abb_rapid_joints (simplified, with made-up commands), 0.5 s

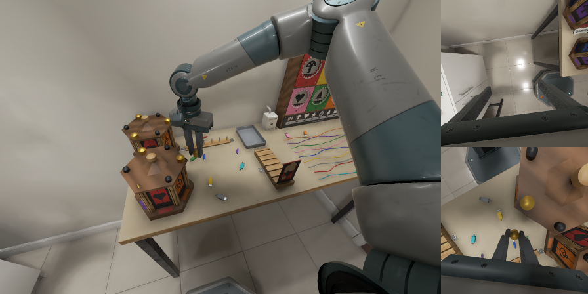R joints 120 18 -119 104 -65 67 108, 562 -49 123, 0 0 -100, 57 82 0, 24. L joints -7 118 19 101 119 -94 18, 458 536 295, 0 0 -100, 0 -100 0, 128. Torso joints 595. Base. Head -16 42. Camera 135 -21 526, 71 -21 -67, -27 -96 0
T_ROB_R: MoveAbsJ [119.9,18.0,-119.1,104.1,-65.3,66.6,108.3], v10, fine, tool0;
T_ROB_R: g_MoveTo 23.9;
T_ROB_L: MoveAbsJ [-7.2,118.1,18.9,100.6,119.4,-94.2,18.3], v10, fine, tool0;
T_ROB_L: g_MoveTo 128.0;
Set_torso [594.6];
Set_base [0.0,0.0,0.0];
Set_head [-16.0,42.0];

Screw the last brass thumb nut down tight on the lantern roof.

T_ROB_R: MoveAbsJ [122.7,17.7,-111.2,102.3,-61.2,74.9,84.6], v150, fine, tool0;
T_ROB_R: g_MoveTo 0.1;
Set_base [0.0,-0.1,0.0];
